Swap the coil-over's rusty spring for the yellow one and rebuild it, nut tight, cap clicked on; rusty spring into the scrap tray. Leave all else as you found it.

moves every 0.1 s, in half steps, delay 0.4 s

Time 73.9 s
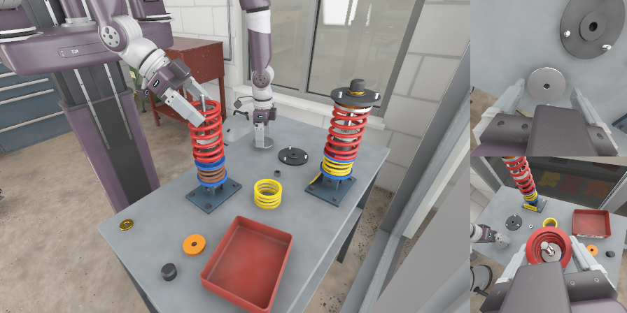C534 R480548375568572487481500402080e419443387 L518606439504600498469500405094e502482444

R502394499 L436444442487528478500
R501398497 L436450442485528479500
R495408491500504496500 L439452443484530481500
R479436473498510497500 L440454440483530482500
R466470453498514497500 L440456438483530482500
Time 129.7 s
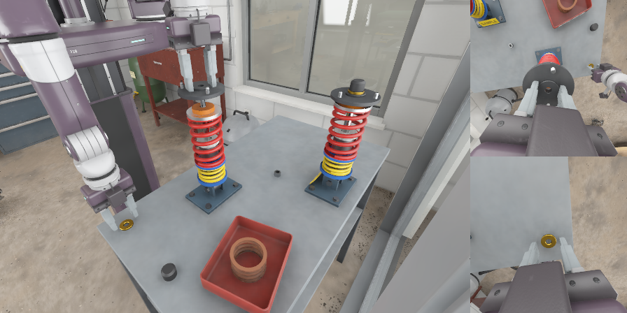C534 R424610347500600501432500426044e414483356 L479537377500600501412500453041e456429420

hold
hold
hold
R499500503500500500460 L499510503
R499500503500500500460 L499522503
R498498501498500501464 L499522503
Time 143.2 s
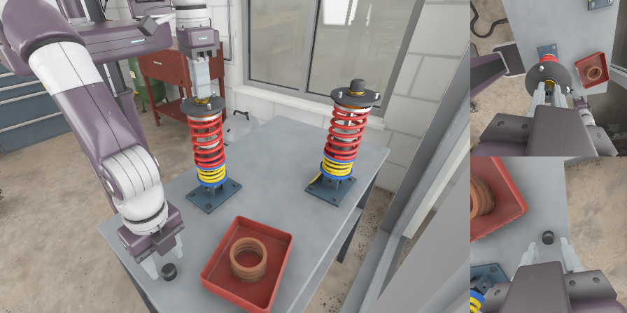C534 R460603314500600500433500426047e423496347 L479540377500600500537500407018e456431418

L498500504500604500500
L498500504500606500500
L498500504500606500500
L499500505500606500500
L499500505500606500500
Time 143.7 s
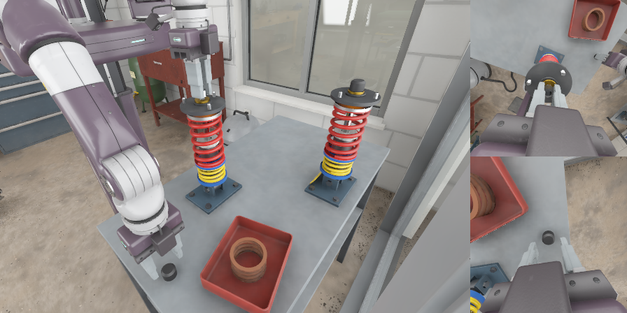C534 R460603314500600500433500426047e423496347 L479540376500600500433500425018e456431418

L499500505500604500500
L500498504500606500500
L500498504500606500500
L500498504500606500500
L500498504500606500500
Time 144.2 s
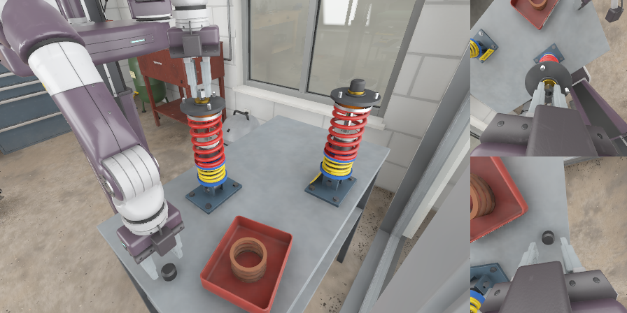C534 R459603314500600500433500426047e423496347 L478540376500600500400500507018e456431418

L500496504498604501500
L500496504498604501500
L500496504499606498500
L500496504499606498500
L500494504500606500500
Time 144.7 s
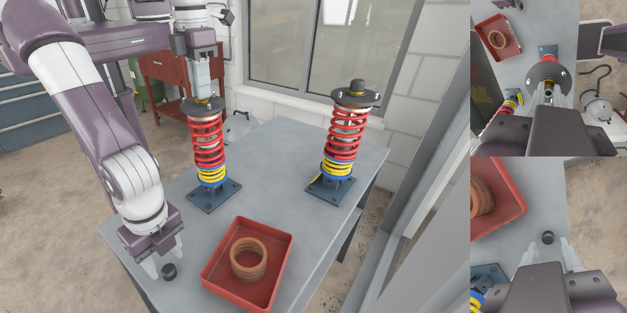C534 R459603314500600500433500426047e423496347 L478540376500600500453500588018e456431418

L499494503500606500500
L499494503498600501500
L499494503498560501500
L499494503500520500500
hold
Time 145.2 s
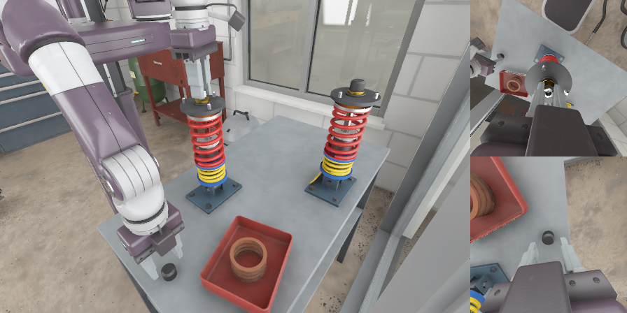C534 R460603314500600500433500426047e423496347 L478540377500600500549500587018e456431418

hold
L499494503500474500510
L499494503500446500500
L498496504500420500500
L498498504500402500500
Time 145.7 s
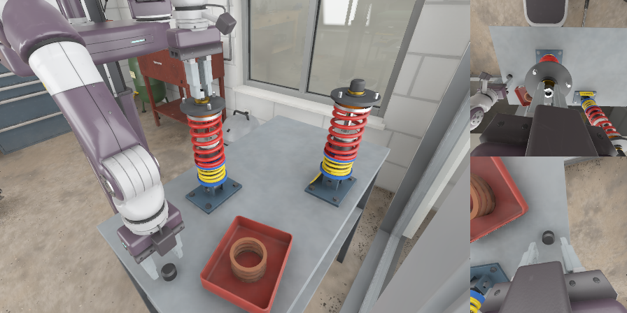C534 R460603314500600500433500426047e423496347 L478540377500600500578500563018e456431418

L499500503500394500500
L499500503500390500500
L499500503500392500500
L498498501500390500500
L498498501500390500500
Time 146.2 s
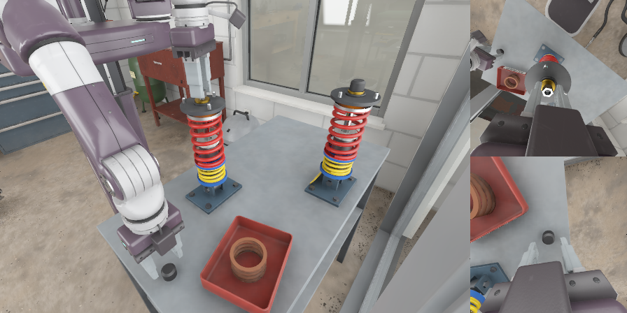C534 R460603314500600500433500426047e423496347 L478540377500600500522500598028e456431419

L499498503500390500500
L499500503501392502500
L499500503501392502500
L499498503500390500500
L498498501500392500500
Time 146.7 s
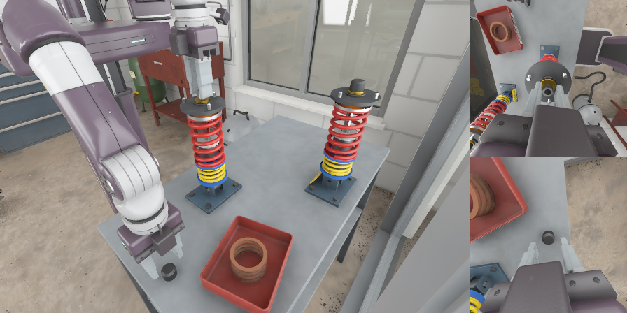C534 R460603314500600500433500426047e423496347 L478540377500600500426500567028e456431419

L497498502500392500500
L498498504500392500500
L499500503500390500500
L499500503500390500500
L499498503500390500500
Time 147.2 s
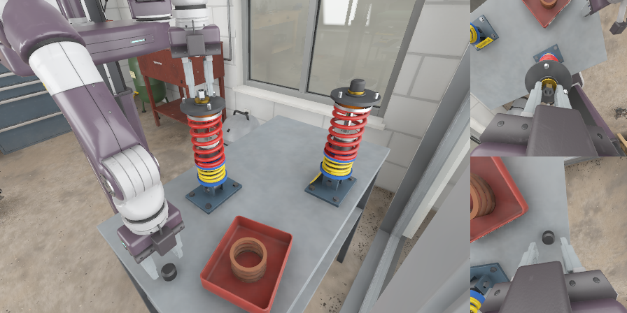C534 R460603314500600500433500426047e423496347 L478540377500600500404500470028e456431418

L499498503500390500500
L498498501500392500500
L498498501500390500500
L499498503500390500500
L499500503498392501500
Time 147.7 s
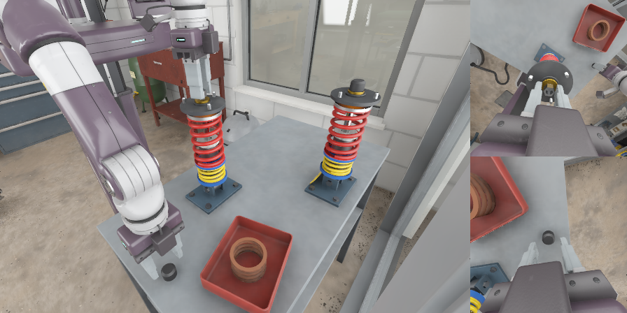C534 R460603314500600500433500426047e423496347 L478540377500600500488500401028e456431418

L499500503498392501500
L499498503500402500472
L498498501500462500500
L498498501500530500500
L496500505500576500500
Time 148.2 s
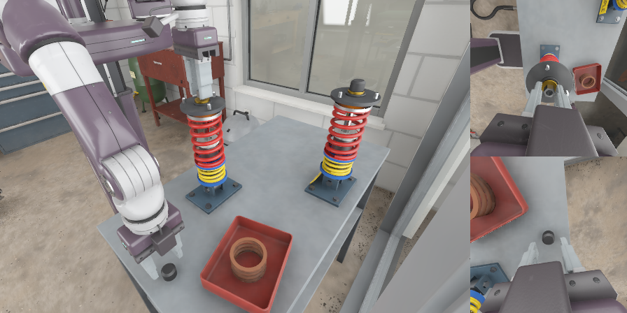C534 R460603314500600500433500426047e423496347 L478540377500600500573500431028e456431418

L496500505500600500500
L496500505500610500500
L496500505500612500500
L496500505500612500500
L496500505500612500500
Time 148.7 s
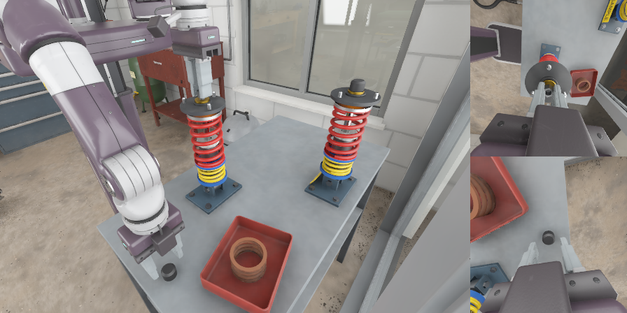C534 R460603314500600500433500426047e423496347 L478540377500600500560500420018e456431418

L496500505500612500500
L496500505500612500500
L496500505500612500500
L496500505500610500500
L496500505500612500500
